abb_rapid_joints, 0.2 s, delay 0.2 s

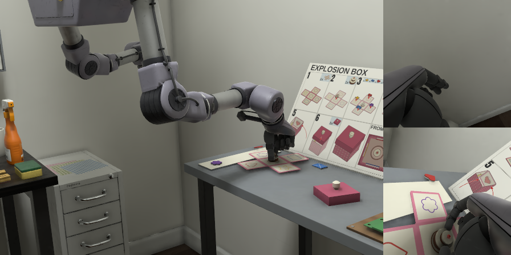R joints -11 15 101 28 -55 -22, 413 -315 13, 0 0 -100, 94 35 0, 14, tips 15 25 108, 22 65 109, 5 43 68, -11 40 60, -27 38 55. L joints 21 20 75 22 -61 -6, 592 425 107, 0 0 -100, -100 0 0, 96, tips 15 12 123, 26 -105 124, 5 -106 125, -16 -106 122, -40 -102 103. Torso joints 622. Base. Camera -744 -1241 478, 65 72 -24, 73 -68 -5
T_ROB_R: MoveAbsJ [-10.5,15.1,100.8,27.9,-55.0,-21.9], vmax, fine, tool0;
T_ROB_R: g_MoveTo 13.5;
T_ROB_R: Set_thumb [15.3,25.5,108.2];
T_ROB_R: Set_index [22.5,64.6,109.3];
T_ROB_R: Set_middle [5.0,43.5,67.9];
T_ROB_R: Set_ring [-11.5,40.3,60.1];
T_ROB_R: Set_little [-27.2,37.8,54.8];
T_ROB_L: MoveAbsJ [21.1,20.0,75.5,22.2,-60.6,-5.6], vmax, fine, tool0;
T_ROB_L: g_MoveTo 96.0;
T_ROB_L: Set_thumb [15.0,12.0,123.1];
T_ROB_L: Set_index [25.9,-105.4,124.4];
T_ROB_L: Set_middle [5.0,-106.2,125.3];
T_ROB_L: Set_ring [-16.1,-106.3,121.7];
T_ROB_L: Set_little [-39.7,-102.0,103.2];
Set_torso [622.0];
Set_base [0.0,0.0,0.0];

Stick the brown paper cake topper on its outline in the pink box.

T_ROB_R: MoveAbsJ [-10.3,15.0,100.1,28.0,-54.6,-22.3], vmax, fine, tool0;
T_ROB_R: g_MoveTo 0.0;
T_ROB_R: Set_thumb [15.9,28.6,106.9];
T_ROB_R: Set_index [22.5,60.4,107.9];
T_ROB_R: Set_middle [5.0,43.5,65.8];
T_ROB_R: Set_ring [-11.5,41.3,58.1];
T_ROB_R: Set_little [-27.2,38.8,52.8];
Set_base [-0.1,-0.1,0.0];
